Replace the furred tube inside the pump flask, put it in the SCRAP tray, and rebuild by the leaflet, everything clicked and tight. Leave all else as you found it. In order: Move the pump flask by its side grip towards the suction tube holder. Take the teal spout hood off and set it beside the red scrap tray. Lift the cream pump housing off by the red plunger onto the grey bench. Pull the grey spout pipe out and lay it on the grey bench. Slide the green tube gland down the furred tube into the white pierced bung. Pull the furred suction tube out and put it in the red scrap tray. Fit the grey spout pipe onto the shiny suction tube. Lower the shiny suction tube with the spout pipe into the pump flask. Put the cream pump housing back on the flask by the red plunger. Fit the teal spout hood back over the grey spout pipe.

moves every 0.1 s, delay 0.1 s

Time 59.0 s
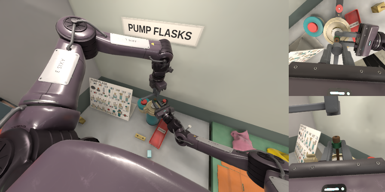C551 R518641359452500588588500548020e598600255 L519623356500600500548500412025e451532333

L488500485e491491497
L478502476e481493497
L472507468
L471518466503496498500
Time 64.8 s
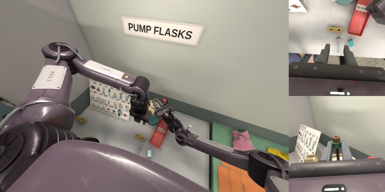C551 R518641359452500588588500548020e599600255 L496641319500600500591500457034e429548333

L515463529500504500500e510466496
L519470533500512500500e515479498
L523477537500521500500e521487501
L526485539500525500500e528491503
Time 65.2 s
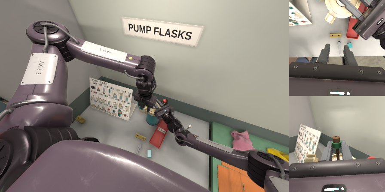C551 R518641359452500588588500548020e599600256 L503627333500600500584500446034e432534332

L528492539500525500500e533492503
L528498537500524500500
L526500533501521500500
L519501524501516500500
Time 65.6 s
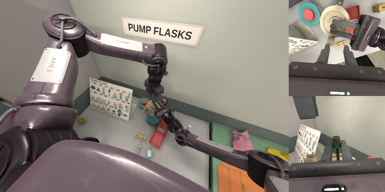C551 R518641359452500588588500548020e598600255 L515625350499600499559500419034e445531332

L512501515501510499500
L505500507501505499500
hold
L499499499500500500500
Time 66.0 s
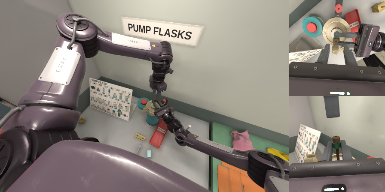C551 R518641358452500588588500548020e598600255 L519625356500600500547500412034e453531333

hold
hold
L500507499
L499515499
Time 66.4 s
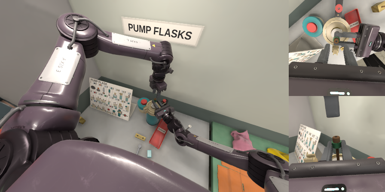C551 R518641359452500588588500548020e598600255 L519625356500600500547500412034e453531333

L499520499
L499521499
L499520499
L499516499501499500500
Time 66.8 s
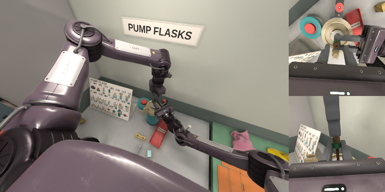C551 R518641359452500588588500548020e598600255 L519634356500600500547500412034e454535334

L499509499
hold
hold
L500499498500500499492
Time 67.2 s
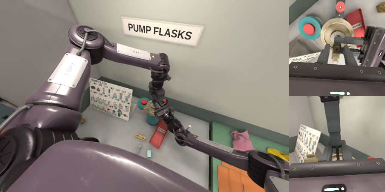C551 R518641358452500588588500548020e598600255 L519638357500600500548500412034e455538334

hold
L499499499500500500500
hold
hold
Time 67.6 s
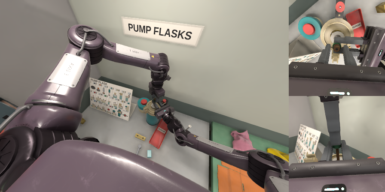C551 R518641359452500588588500548020e598600255 L519638357500600500548500412026e454538335

L500499499500500500492
hold
L500499498500500500492
hold
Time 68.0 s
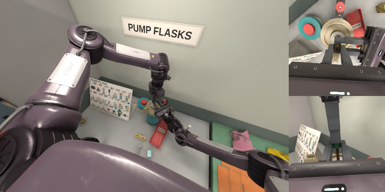C551 R518641359452500588588500548020e598600255 L519638357500600500548500412017e454538335

hold
hold
L500499499500500500493
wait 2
L500493498
L500487498
L501482498
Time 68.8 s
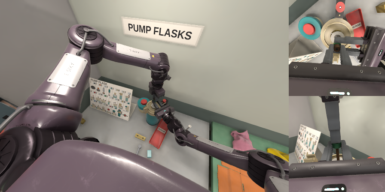C551 R518641359452499588588500548020e598600255 L519637357500600500548500412016e454537334

L501479498
L501477498
L501476498
L501478498
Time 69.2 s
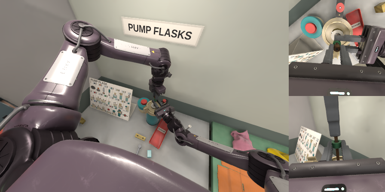C551 R518639359452498588588500548020e598600255 L519631357500600500548501412016e453534334

L501475498
L501481498e503491497
L501489498e504495498
Le504499500
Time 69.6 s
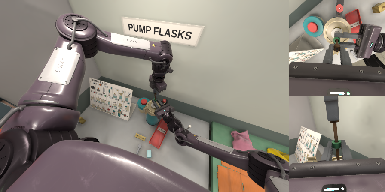C551 R518639359452498588588500548020e598600255 L519624357500600501548501412016e452531333

hold
R500506498
R500503498
R500501498498500499512
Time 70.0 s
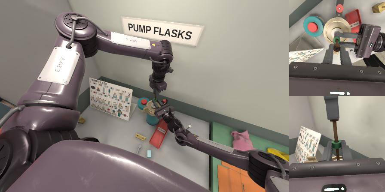C551 R518639359452498588588500548020e598600255 L519624356500600500548501412016e453530332

R500501498
hold
hold
hold
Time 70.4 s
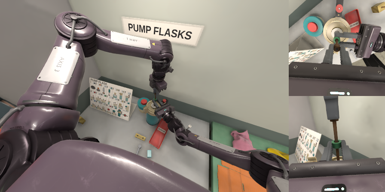C551 R518638359452499588588500548022e599599255 L519623356500600500548500412016e452530332

hold
R500499499
hold
hold
R500491499
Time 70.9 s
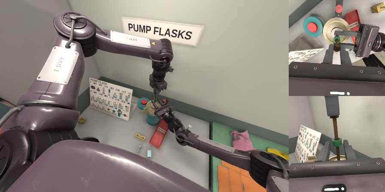C551 R518639359452500588588500548032e599599255 L519623356500600500548500412016e452530332

R500484499
R500481499
R499483498
R499489498
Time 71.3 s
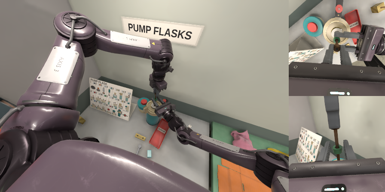C551 R518633359452500588588500548032e601597255 L519623356500600500548500412016e452530332

hold
hold
R500499499501500500492
R500499499
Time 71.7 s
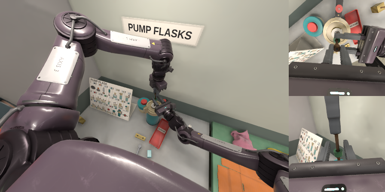C551 R518631358452500588588500548032e602596255 L519623356500600500548500412016e452530332

hold
hold
R500499499500500500492
hold
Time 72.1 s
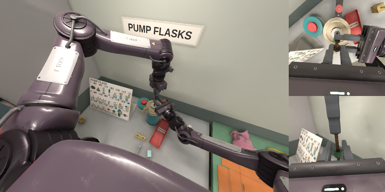C551 R518631358452500588588500548018e602596255 L519623356500600500548500412016e452530332

R500499499500500500496
hold
hold
hold
R500506498
